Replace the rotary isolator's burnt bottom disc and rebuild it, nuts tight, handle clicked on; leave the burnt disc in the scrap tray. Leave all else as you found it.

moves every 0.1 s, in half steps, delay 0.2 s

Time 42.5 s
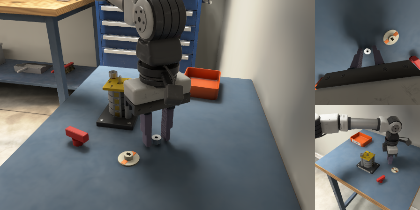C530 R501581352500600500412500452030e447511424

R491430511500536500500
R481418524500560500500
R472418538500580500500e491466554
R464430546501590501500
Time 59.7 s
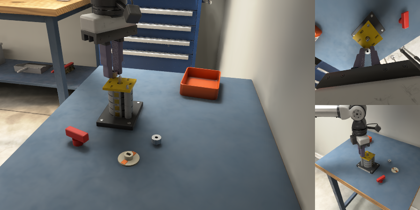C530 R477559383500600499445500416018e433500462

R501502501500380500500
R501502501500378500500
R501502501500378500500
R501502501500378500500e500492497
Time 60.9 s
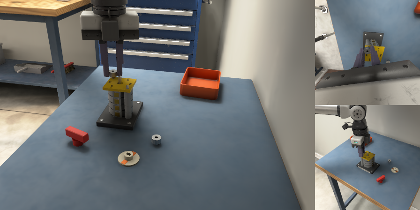C530 R477559383500600500599500516020e432494462

hold
R500500500
hold
hold
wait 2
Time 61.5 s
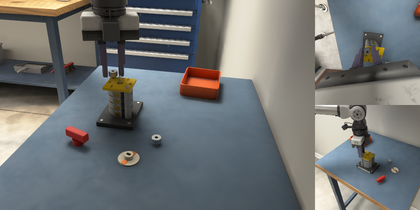C530 R477560384500600500599500517024e432494462

R500500500500546500500
R500500500500592500500
R500500500500618500500
R500500500500620500500
R500500500500620500500
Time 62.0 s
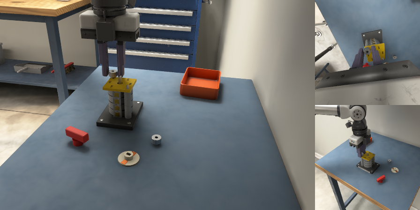C530 R477559384500600500597500478024e432495462

R500500500500620500500
R500500500500620500500
R500500500500620500500
R500500500500620500500
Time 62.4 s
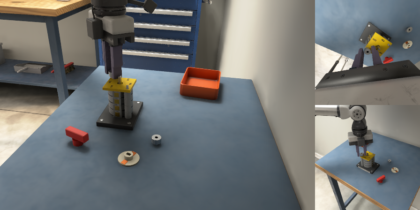C530 R477560384500600499549499413024e432497462

R500500500500620500500e501516501
R500500500500620500500
R500500500500620500500
R500500500500620500500
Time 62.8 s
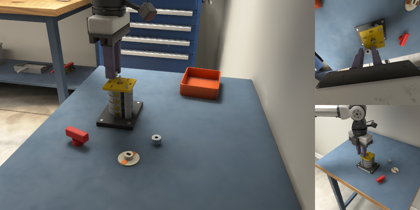C530 R477559384500600499469499405024e433499462

R499500499500620500500
R500500500500620500500
R500500500500620500500
R500500500501618499500
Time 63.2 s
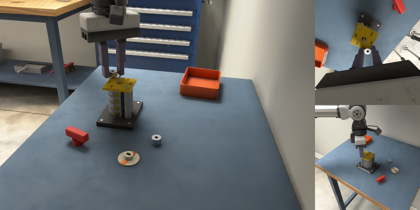C530 R477559383500600499409500459024e433501462

R500500500501618499500
R500500500500620500500
R500500500501620501500e503516497
R500502500501620501500
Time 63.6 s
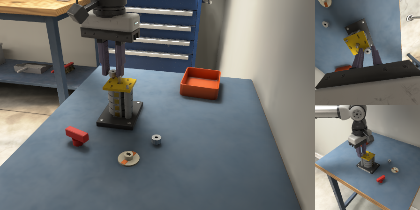C530 R477559383500600500408501539024e433502462

R500502500500620500500
R500500500500620500500
R500498500500620500500
R500500500500620500500
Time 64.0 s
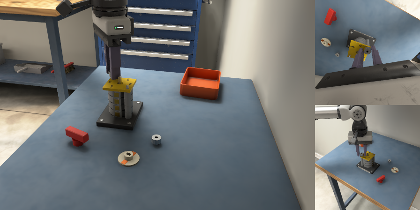C530 R477560384500600500467500594024e433504462

R500500500500614500477
R500500500500580500500
R500500500500542500500
hold
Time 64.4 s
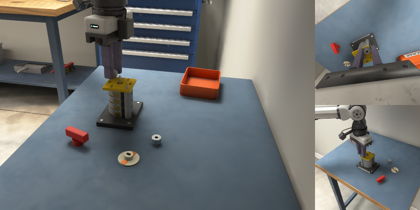C530 R477559384500600499544500590024e433505462

hold
hold
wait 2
R500500500501454499500
R500500500500408500500
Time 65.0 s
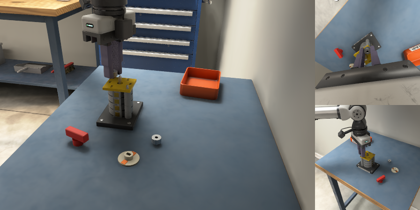C530 R477559383500600499553501585018e433505462

R500500500500380500500e500500500
R500500500500380500500
R500500500500380500500
R500500500500380500500
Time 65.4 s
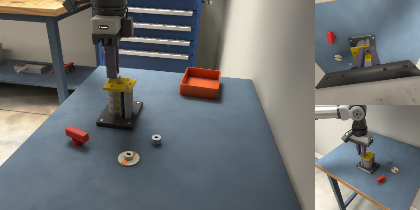C530 R477559383500600500485500599018e433504462

R500500500500378500500
R500500500500378500500
R500500500500378500500
R500500500500378500500e500500500
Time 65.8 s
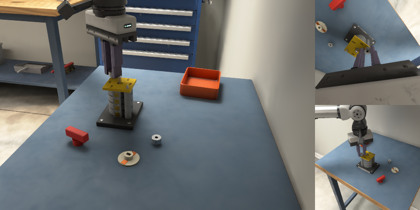C530 R477559383500600500423500563018e433503462

R500502500499380499500
R500502500499380499500
R500502500499378499500
R500502500500378500500
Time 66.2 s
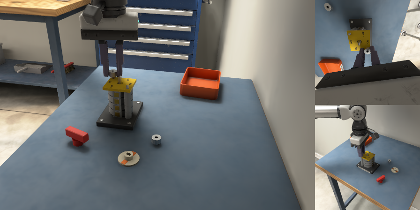C530 R477559383500600500401500485018e433502462

R500502500500380500500
R500502500500380500500
R500502500499378499500e499496501
R501502501499378499500
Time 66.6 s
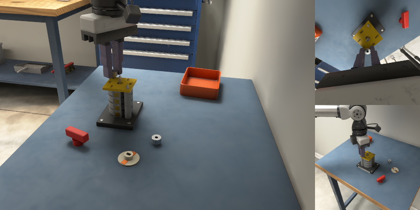C530 R477559383500600500445500417018e433500462

R501502501500378500500
R501502501500378500500
R501502501500380500500
R501502501500380500500e499496501
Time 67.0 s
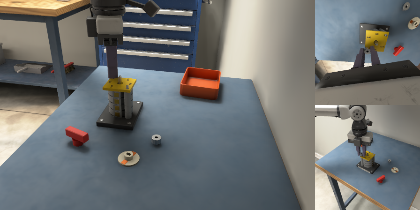C530 R477559383500600500526499403018e432498462

R501502501500378500500
R501502501500378500500
R501502501500378500500
R501502501500386500510
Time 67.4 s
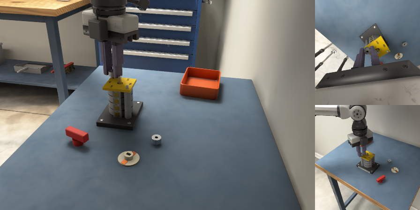C530 R477559383500600500589500454018e432497462

R501502501500426500506
R501502501500468500500
hold
hold
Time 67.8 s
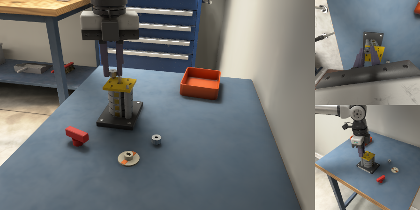C530 R477559383500600500599500516024e432494462

hold
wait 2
R500500500500546500500
R500500500500588500500
R500500500500612500500
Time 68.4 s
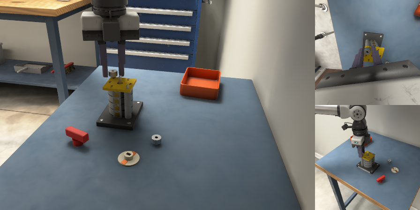C530 R477560384500600500598500517024e432494462

R500500500500614500500
R499500499500614500500
R500500500501614499500e503518500
R500500500501614499500
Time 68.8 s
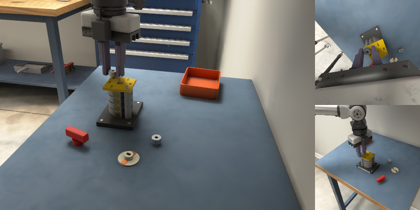C530 R477559383500600499582500443024e432496462

R500500500500616500500
R500500500500614500500
R500500500500614500500
R500500500500614500500
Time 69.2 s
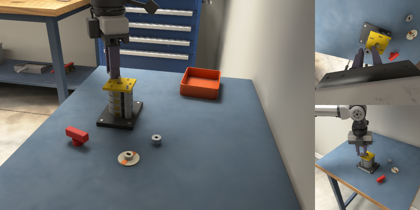C530 R477559383500600500517499401024e433499462

R500500500500614500500
R500500500500614500500
R500500500500614500500
R500500500501614501500
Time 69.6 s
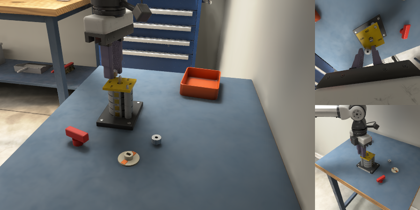C530 R477559384500600499451500413024e433500462

R500500500501614501500
R499500499500614500500
R500500500500614500500e500516503
R500498500500614500500
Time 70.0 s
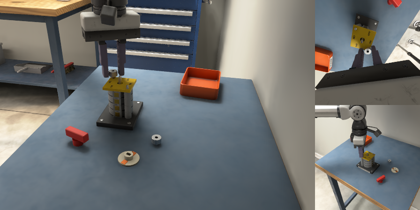C530 R477559383500600500404500474024e433501462

R500500500500616500500
R500500500500616500500
R500500500500614500500
R500498500501614499500
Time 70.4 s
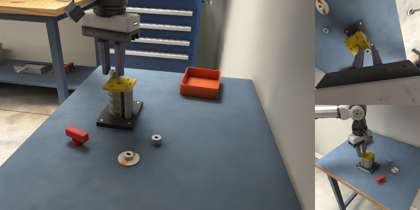C530 R477559383500600499419500559024e433503462

R500500500501614499500
R500500500500614500500
R500500500501614501500
R500500500501614501500
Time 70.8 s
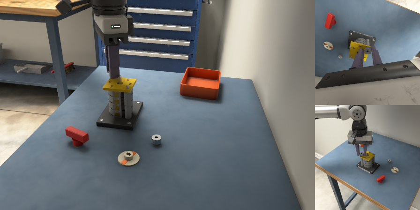C530 R477559383501600500475500597024e433504462

R500500500500608500476e500508500
R500500500500576500500
R500500500500540500500
R500498500500514500500
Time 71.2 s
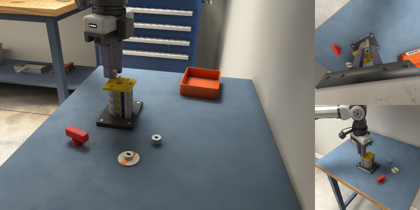C530 R477559383500600500550500586024e433504462

hold
hold
hold
hold
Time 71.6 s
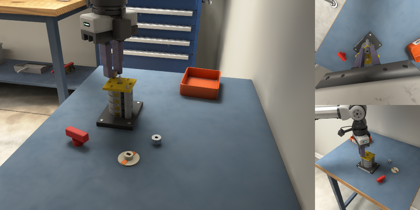C530 R477559383500600500565500576017e433505462

R500500500500456500500
R500500500500414500500
R500500500500390500500
R500500500500388500500e500498500
R500498500500388500500
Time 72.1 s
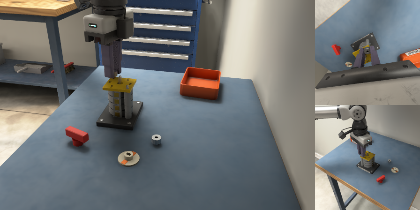C530 R477559383500600500533500594017e433504462

R500498500500388500500
R500498500500388500500
R500498500500388500500e500498500
R500498500500388500500
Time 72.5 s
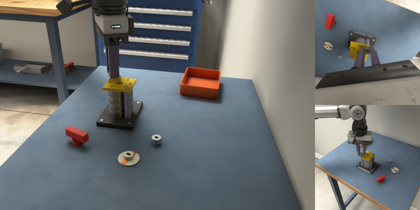C530 R477559383500600500457500590017e433503462

R500498500499388499500
R500498500499388499500
R500498500500388500500
R500498500500388500500e500498500
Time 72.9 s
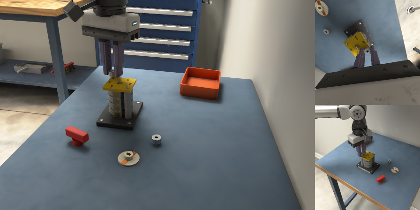C530 R477559383500600499406500535017e433503462

R500498500500388500500
R500498500500388500500
R500498500500388500500
R500498500500388500500
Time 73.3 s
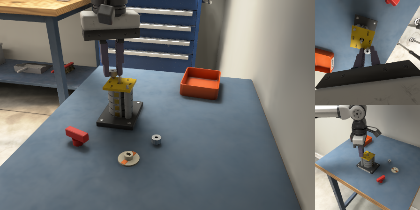C530 R477559383500600499409500459017e433502462

R500498500500388500500
R500498500500388500500
R501496501500388500500e499496501
R501496501500388500500
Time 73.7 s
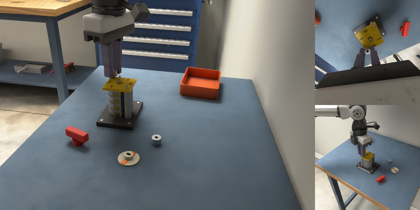C530 R477559383500600499463499407017e433499462

R501496501501386499500
R501496501501386499500
R501496501501388499500
R500498500500388500500
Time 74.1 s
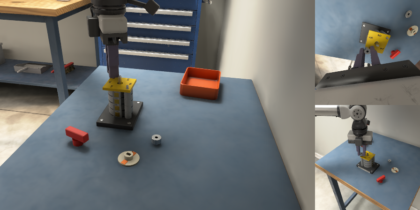C530 R477559383500600500548500412017e432497462

R500500500499396499500
R500500500500430500500
hold
hold
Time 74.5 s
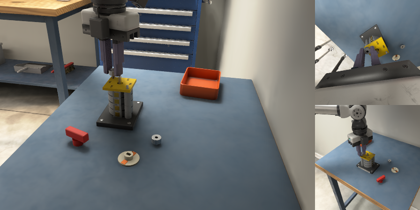C530 R477558383500600499591499458017e432495462

hold
R501486501
R504472501
R520470506500498500500
R537484512e504500493
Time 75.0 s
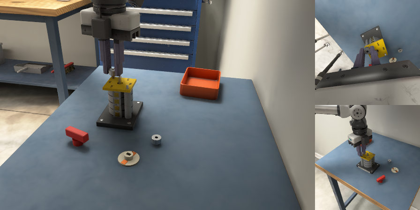C530 R477557384500600500593500463017e432493462

R560506519500496500500e509518492
R576526527500494500500
R586544531501492499500
R586554528500492497500
